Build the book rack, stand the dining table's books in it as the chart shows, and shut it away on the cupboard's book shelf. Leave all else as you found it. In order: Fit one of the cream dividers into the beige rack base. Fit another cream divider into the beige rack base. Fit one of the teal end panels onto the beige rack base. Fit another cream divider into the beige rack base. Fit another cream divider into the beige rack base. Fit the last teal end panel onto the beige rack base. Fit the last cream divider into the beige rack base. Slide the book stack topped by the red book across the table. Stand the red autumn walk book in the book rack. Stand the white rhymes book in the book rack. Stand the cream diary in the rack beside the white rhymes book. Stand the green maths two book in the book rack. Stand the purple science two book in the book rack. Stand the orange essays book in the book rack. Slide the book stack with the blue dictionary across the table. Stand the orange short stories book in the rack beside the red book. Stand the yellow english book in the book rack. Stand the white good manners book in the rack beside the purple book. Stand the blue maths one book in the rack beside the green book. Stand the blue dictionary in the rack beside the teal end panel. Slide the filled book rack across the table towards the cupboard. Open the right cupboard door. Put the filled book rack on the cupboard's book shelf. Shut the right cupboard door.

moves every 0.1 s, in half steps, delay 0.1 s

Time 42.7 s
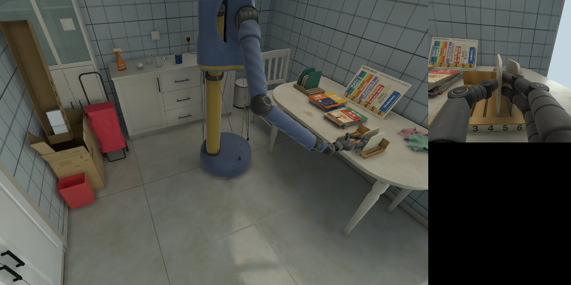C540 R735725532594499535535501406003t500487676i515512678m485512679e564658526

Rt500497500i500504500m500504500
Rt500495500i500505500m500505500
hold
hold
hold
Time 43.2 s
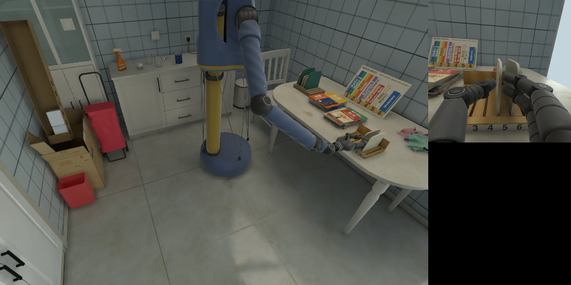C540 R735725532594499535535501406013t500482676i515517678m485517678e564658526

hold
hold
hold
R483496497
R457496487
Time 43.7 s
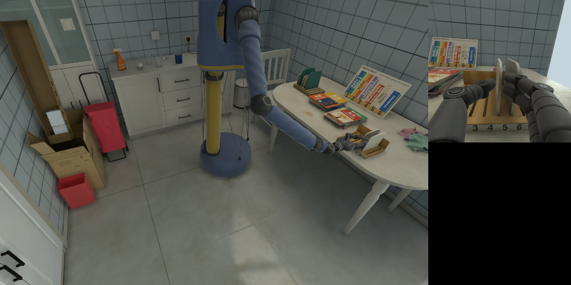C540 R735725532594499535535501406014t500481676i515518679m485518679e564658526

R437492501e462482486
R433488538e457476483
R441484572
R447486594
R449484602
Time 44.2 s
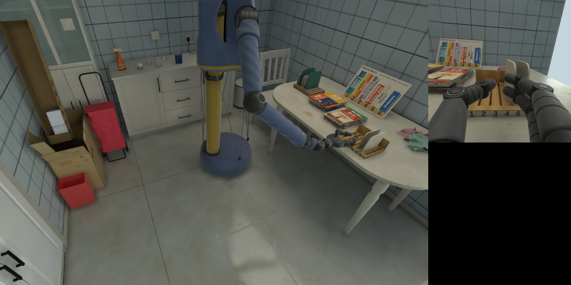C540 R720723540594499535535501406014t500481676i515518679m485518679e553651521

R451484603
R452484601499498497500e477490496
R455484603
R461486606
R469490611500496500500
